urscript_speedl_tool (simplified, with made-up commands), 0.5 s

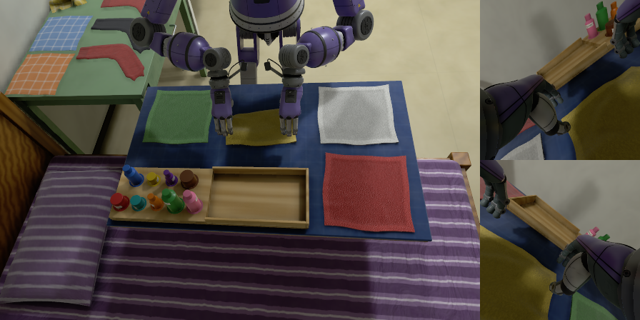R -160 919 689, 0 100 -5, -4 -5 -100, 44, tips 15 17 124, 21 76 125, 4 77 125, -13 77 122. L 31 918 671, -1 100 -4, 15 4 99, 44, tips 15 -18 124, 21 -76 126, 4 -77 125, -13 -77 121. Base. Camera 992, -12 85 51, 99 13 0

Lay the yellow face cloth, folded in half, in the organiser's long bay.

right: speedl(in_tool([-0.001, 0.004, 0.004, 0.02, 0.00, 0.00]), a=5)
right: rq_move(127)
right: set_thumb([0.000, -0.006, 0.000])
right: set_index([0.000, 0.006, 0.000])
right: set_middle([0.000, 0.006, 0.000])
right: set_ring([0.000, 0.006, 0.000])
left: speedl(in_tool([-0.001, -0.003, 0.006, -0.02, 0.00, -0.01]), a=5)
left: rq_move(126)
left: set_thumb([0.000, 0.008, 0.000])
left: set_index([0.000, -0.006, 0.000])
left: set_middle([0.000, -0.006, 0.000])
left: set_ring([0.000, -0.006, 0.000])
set_base([0.000, 0.000, 0.000])
